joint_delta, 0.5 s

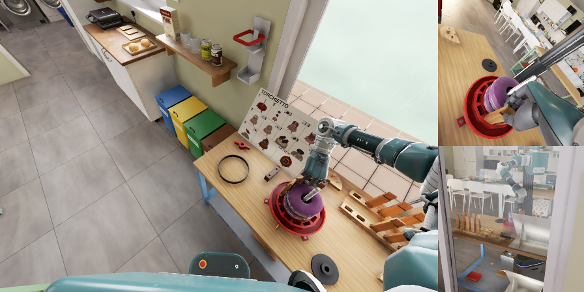R joints 73 54 -104 71 -70 93 26, 430 -347 188, -1 5 -100, -97 23 2, 7, tips 16 33 125, 24 55 126, 7 55 127, -10 43 55, -22 42 51. Torso joints 870. Base. Camera 126 -1 821, 58 4 -81, 6 -100 0

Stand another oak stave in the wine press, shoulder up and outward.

R549538515563506548539520t500492499i500512499m500513499r500498504l500499503
